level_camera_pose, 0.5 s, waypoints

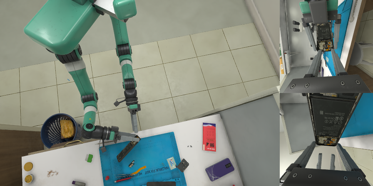R -31 923 -5, 94 31 -13, -27 93 26, 74. L -31 916 36, 12 30 -95, -27 93 26, 33. Base. Camera 1021, -1 97 25, 100 1 0
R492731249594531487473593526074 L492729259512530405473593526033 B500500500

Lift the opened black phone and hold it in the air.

R492731249594531487473593526064 L492731253512529405474593525033
